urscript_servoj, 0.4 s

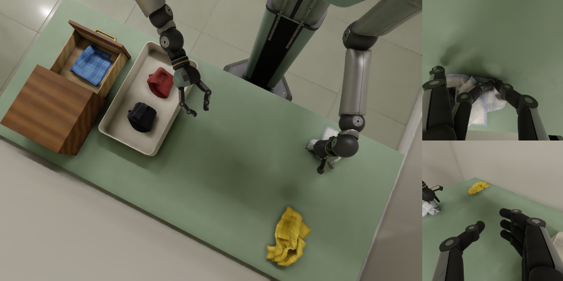R joints 56 67 -120 117 29 -2 141, 446 -143 997, 59 71 -38, 77 -64 0, 27, tips 0 -23 145, 23 21 146, 0 22 147, -23 21 146. L joints -14 -4 22 102 -14 -87 82, 348 343 798, 0 2 -100, 0 -100 -2, 0, tips 0 12 145, 23 -89 140, 0 -4 147, -23 -79 145. Torso joints 910. Base. Camera 622 -5 1783, -12 -6 -99, -46 89 0
servoj([0.9744, 1.1696, -2.0981, 2.0446, 0.5014, -0.0285, 2.4636]) # right
rq_move(200) # right
set_thumb([0.000, -0.023, 0.145]) # right
set_index([0.023, 0.021, 0.146]) # right
set_middle([0.000, 0.022, 0.147]) # right
set_ring([-0.023, 0.021, 0.146]) # right
servoj([-0.2510, -0.0661, 0.3772, 1.7773, -0.2411, -1.5129, 1.4316]) # left
rq_move(255) # left
set_thumb([0.000, 0.012, 0.145]) # left
set_index([0.023, -0.089, 0.140]) # left
set_middle([0.000, -0.004, 0.147]) # left
set_ring([-0.023, -0.079, 0.145]) # left
set_torso([0.910])
set_base([0.000, 0.000, 0.0000])

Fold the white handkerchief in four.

servoj([0.9743, 1.1707, -2.0984, 2.0452, 0.5019, -0.0275, 2.4630]) # right
set_ring([-0.023, 0.022, 0.146]) # right
servoj([-0.2545, -0.0730, 0.3810, 1.8121, -0.2406, -1.5431, 1.4267]) # left
set_thumb([0.000, -0.016, 0.129]) # left
set_middle([0.000, 0.035, 0.117]) # left
set_ring([-0.023, -0.078, 0.145]) # left
